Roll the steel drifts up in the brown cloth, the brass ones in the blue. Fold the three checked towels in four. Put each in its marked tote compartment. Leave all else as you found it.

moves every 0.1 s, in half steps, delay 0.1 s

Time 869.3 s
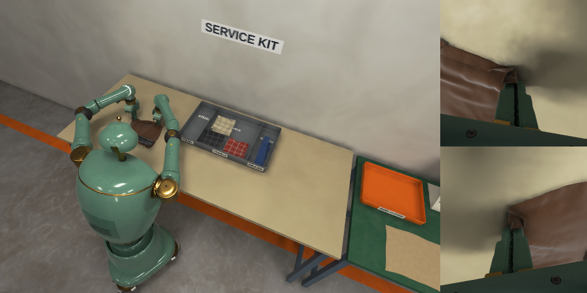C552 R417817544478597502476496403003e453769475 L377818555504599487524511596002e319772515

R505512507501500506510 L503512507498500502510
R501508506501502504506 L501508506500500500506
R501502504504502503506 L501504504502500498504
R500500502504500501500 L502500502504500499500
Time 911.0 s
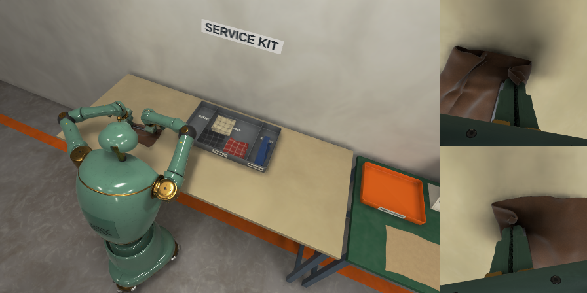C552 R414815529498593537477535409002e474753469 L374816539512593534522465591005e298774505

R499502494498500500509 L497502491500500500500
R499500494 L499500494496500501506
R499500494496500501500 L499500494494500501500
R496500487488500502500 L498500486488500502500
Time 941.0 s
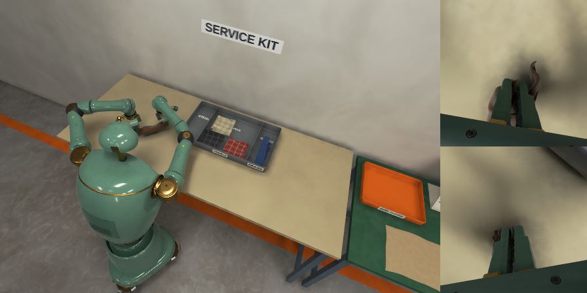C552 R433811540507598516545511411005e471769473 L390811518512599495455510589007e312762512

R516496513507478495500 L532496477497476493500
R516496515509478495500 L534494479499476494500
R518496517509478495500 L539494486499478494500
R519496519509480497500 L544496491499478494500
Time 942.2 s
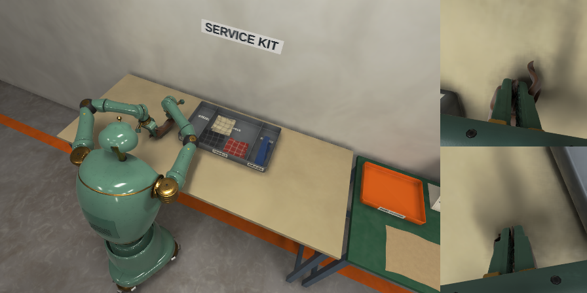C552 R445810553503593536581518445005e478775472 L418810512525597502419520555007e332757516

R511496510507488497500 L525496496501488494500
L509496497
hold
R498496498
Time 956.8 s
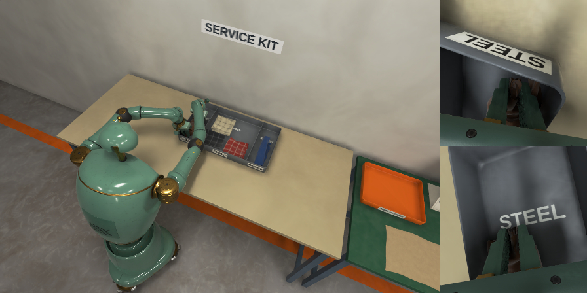C552 R487817567503588547591517461014e484779470 L468818521529596507411524538014e380763508

R500498498500500500505 L500498498500500500510
L502498498
R502498498 L502496498
R502492498 L500492498
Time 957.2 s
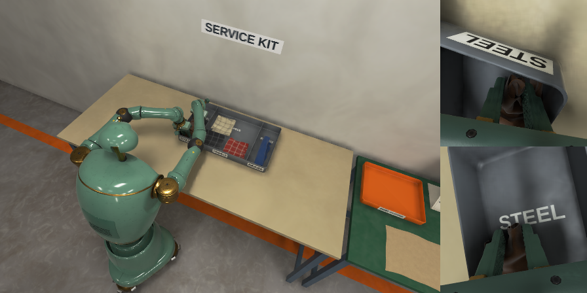C552 R487817567503589546591517461025e484779470 L468818521529596506411524538024e380763508

R500482500 L499484496
R500478500502500500500 L499478496
R500478500 L498478498
R502478502502500498500 L498478498
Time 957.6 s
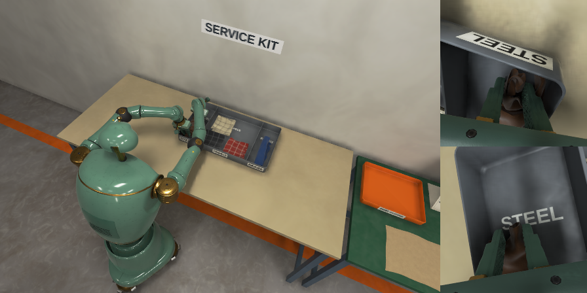C552 R488814567503588547591518462025e484777470 L468815521529596507411524538024e380762508

R500476502502500498509 L499478496500500500509
R498468500502500500500 L499470496502500498500
R500458498504500503506 L499458496503500496516e492472497
R500450498504500503500 L497450495503498496500
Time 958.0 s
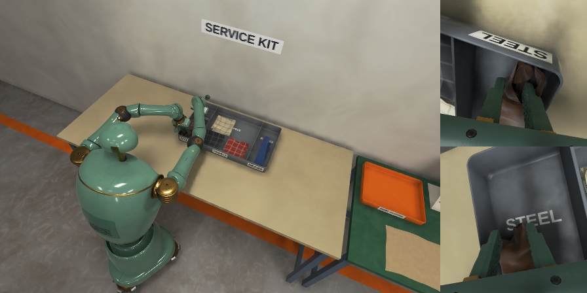C552 R488808567503587548591518462040e484775470 L468809520529595507411525538024e380759507

R498450498504500503500 L497450493503498496500
R498466500 L499464496
R500484500
L500496498
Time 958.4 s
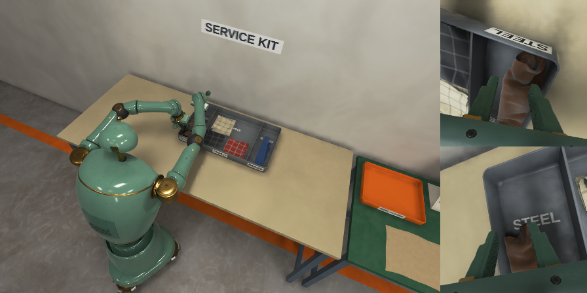C552 R488800567502587550590520462040e484770470 L467800520531595509411526537040e378753506

hold
hold
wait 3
R507482479498502500510 L468484497502506502510
R517466458494502499520e548492479 L436468496503512507520
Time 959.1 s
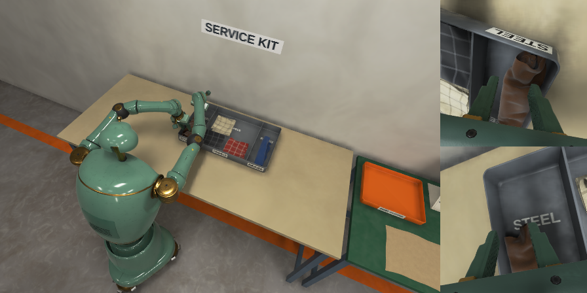C552 R488800567502587550590520462040e483770470 L468800520531595509411526537040e378753506

R518460448492502499500e550486476 L424460494503514509500
R518462448490502498510 L424460492501514508510
R520462451490502500500 L424462494500514510500
R520460451492502501510 L424462496500514510510
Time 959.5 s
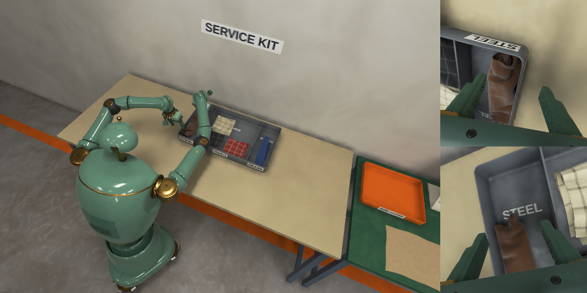C552 R491792558504589546590517460070e493768465 L453793519528596508414521546070e366748510

R518460450492502499500 L424460494502516511500
R517464454490502498500 L430464493500514510500
R511476469 L456476495499508506500
hold
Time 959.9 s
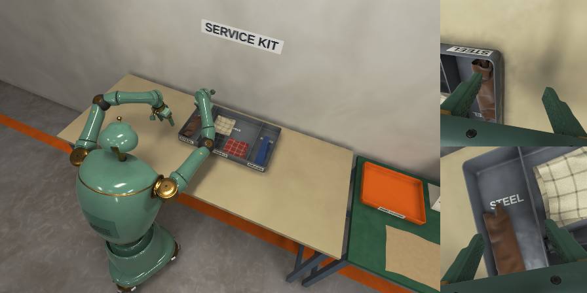C552 R495784548505591540589514457080e499765461 L437785518522597507418515556080e353743511

hold
L498500500
R499496492498502500505 L492498497500502502505
R503488458494504499500 L469492493501510504500
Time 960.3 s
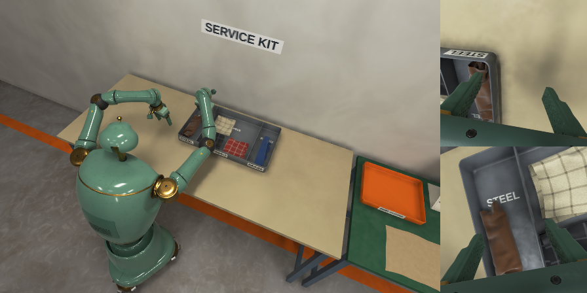C552 R496784546505592539589514457080e500764460 L435784518521597506419514557080e352742511

R506480422492508501505 L441486491503518505505
R507474404490510500500 L427482486503522507500
R507474402486510502505 L425482486501524508505
R507476404484510501500 L427484488501524508500
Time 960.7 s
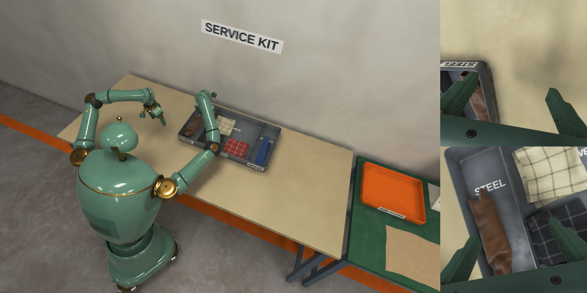C552 R497780533507594535587512452090e509763452 L425782516519598506425511566090e343741511

R507476404486510502505 L427484488503524509505
R507476402486510502500 L427482488503524509500
R508474400486510502505 L427482486501522508505
R507474402486510502500 L425484488501522508500
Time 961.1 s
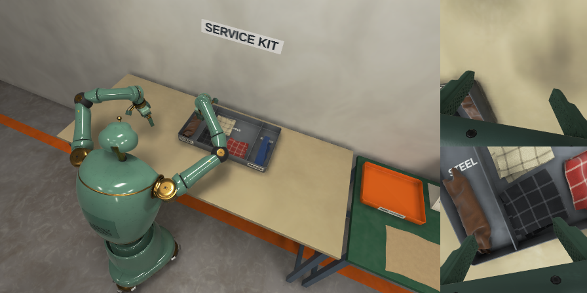C552 R498775512508596525583507445100e518756439 L409779514515599504438506578100e330741510

R505474402484510501505 L425484488503524509505
R505474402484510501500e514450423 L427484488503524509500
R506476408486510500500e508448422 L431484489501522508500
R503484440 L457488491501514506500
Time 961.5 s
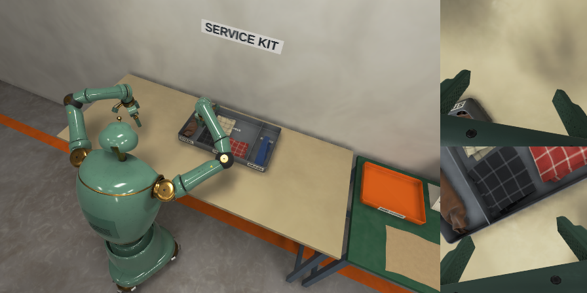C552 R499770491509598515579502438110e522747424 L393775512511599504452502588110e318741506

R501494478496502501500 L485496496
hold
hold
R486508522498516502495
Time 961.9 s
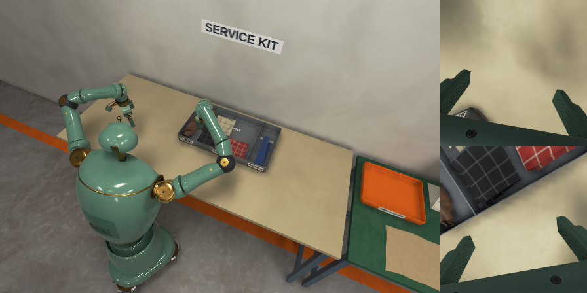C552 R500769484509599511577500436110e523743418 L388774511508600504458500591110e314741505

R477520545497530504490
R475528557497534504500 L500500502
R477528557499534504495
R477526555499534504500
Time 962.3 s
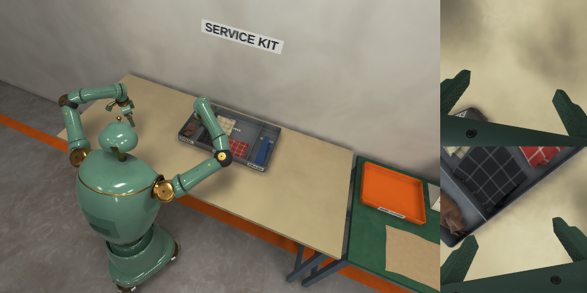C552 R496772492508599507565500424100e519742426 L388774511508600504458500591110e314740505

R475526555500536502495
R475526557500536502500
R473526556499534504495
R475526557499534504500
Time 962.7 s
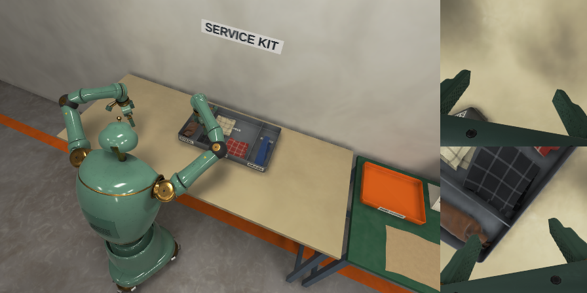C552 R491778505507600504542500409090e512742438 L388774511508600504458500591110e314740505

R475524557501534504495
R475524557502534502500
R475528555500534502496
R475534553502534502500
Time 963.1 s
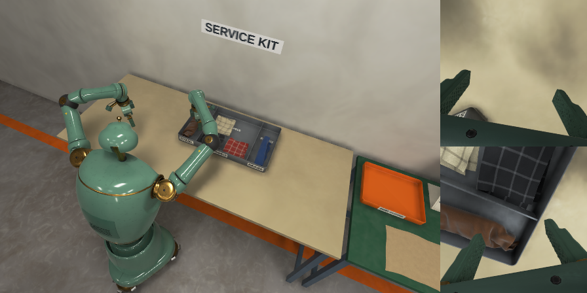C552 R486784517505600501518500402080e503743449 L388774511508600504458500591110e314740505

R476542551502532502496
R476544551502532502500
R476544551502532502496
R476544551504532503500
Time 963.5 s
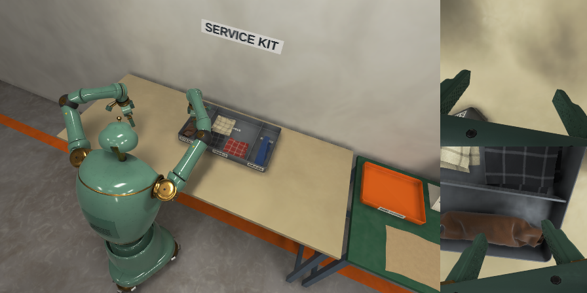C552 R481792529502600499493499400072e494748459 L388774511508600504458500591110e314740505

R476544551504530501496e447546542
R476544551504530501500e436554545
R476542547502530502500e417554541
R485526528502520500500e439534527
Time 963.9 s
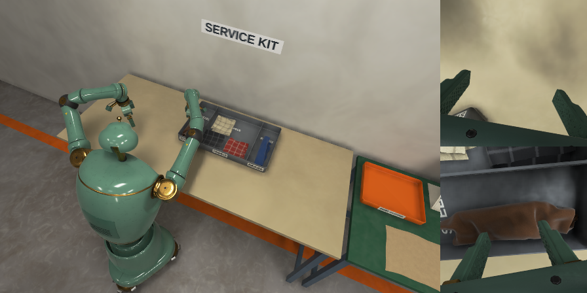C552 R476802540501600500470500405064e481758469 L388774511508600504458500591110e314741505

hold
R500498500
hold
R500500500
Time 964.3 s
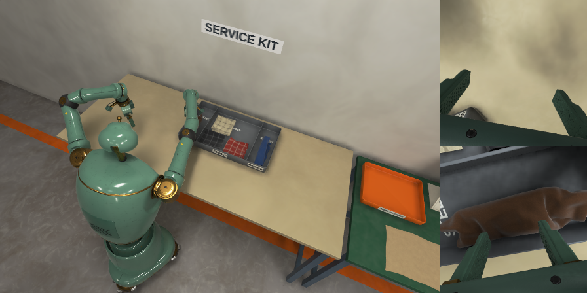C552 R474806543500600500462500408064e473762472 L388774511508600504458500591110e314740505

R500508500
R500518500500498500500
R500524502
R500524502500498500500
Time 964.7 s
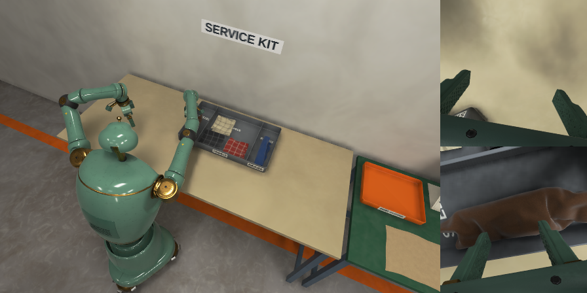C552 R474808544500600500462500407064e474763472 L388774511508600504458500591110e314741505

R500522500
R502520500
R502516500
R498508500
